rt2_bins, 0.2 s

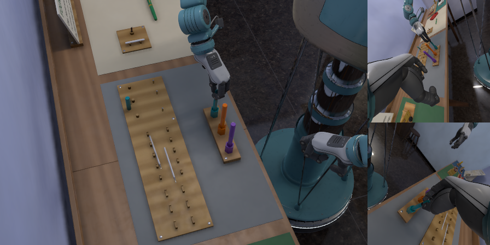R 338 -253 124, 0 -1 -100, 35 94 -1, 1, tips 14 39 124, 22 56 125, 4 52 124. L 421 99 206, 0 0 -100, 0 100 0, 29, tips 16 -17 107, 16 -77 108, 6 -44 75. Base. Camera 1018 160 1097, -45 -35 -82, -62 79 0

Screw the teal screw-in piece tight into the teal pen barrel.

0 128 129 128 129 129 75 255 128 128 128 128 128 128 128 128 128 128 128 128 128 128 128 178 128 128 128 128 128 128 128 128 128 128 128 128
